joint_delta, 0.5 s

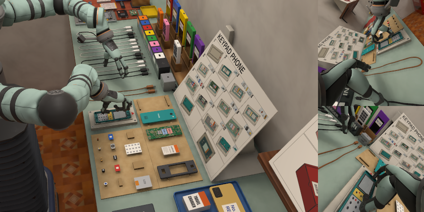R joints 113 70 -101 129 -151 78 -101, 521 -154 31, 1 4 -100, 100 -5 1, 30, tips 13 10 91, 13 69 92, 5 37 62. L joints 84 51 -52 108 96 -80 40, 546 36 72, 0 0 -100, -57 82 0, 81, tips 13 10 103, 18 -89 104, 3 -90 105. Torso joints 125. Base. Camera 396 -1106 922, 21 71 -67, 97 -25 4

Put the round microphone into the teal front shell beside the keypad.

R507485491508495526499501t500500500i500500500m500500500 B500500500
